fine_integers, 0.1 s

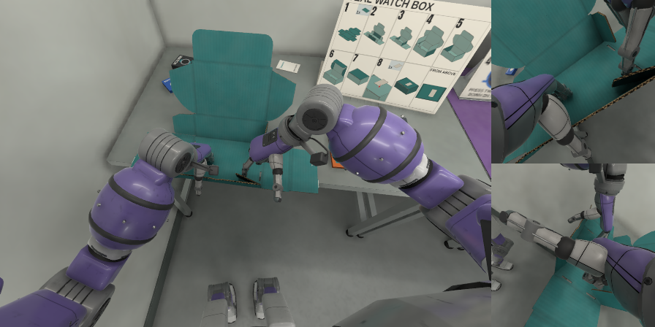R 345 -91 919, -3 -17 -99, 19 97 -17, 41, tips 123 19 41, 28 109 122, 5 40 64, -10 37 59. L 369 82 878, -18 5 -98, -95 23 19, 96, tips 15 12 123, 21 -106 124, 4 -106 125, -13 -107 121. Base. Head -6 60. Camera 101 -7 1389, 50 -5 -87, -10 -99 0
34515,-9092,91872,-3092,-30988,2691,4072,12324,1871,4133,2828,10913,12169,519,3973,6409,-971,3730,5907,36906,8218,87824,18659,-23741,-2279,9600,1511,1162,12252,2132,-10564,12425,389,-10642,12515,-1252,-10669,12148,0,0,0,-1007,10500

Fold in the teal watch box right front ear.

34395,-9021,91862,-3064,-30984,2668,4096,12345,1888,4176,2881,11054,12099,516,3975,6399,-969,3733,5898,36820,8314,87322,18560,-23588,-2544,9600,1557,985,12302,2121,-10527,12462,390,-11040,12515,-1245,-10651,12154,-1,-2,0,-1007,10500
